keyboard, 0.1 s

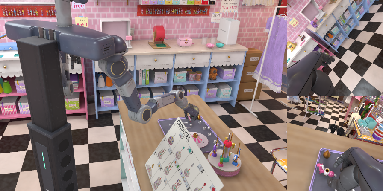R 319 820 1361, 1 94 34, 100 0 -4, 15, tips 15 26 124, 15 68 125, 6 44 74, -10 40 66, -22 39 60. L -436 570 1587, 0 100 -1, -16 -1 -99, 96, tips 15 12 123, 21 -106 124, 4 -106 125, -13 -107 122, -28 -104 102. Base. Camera 858, 1 44 90, 100 -3 0

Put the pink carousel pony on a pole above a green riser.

R> f2
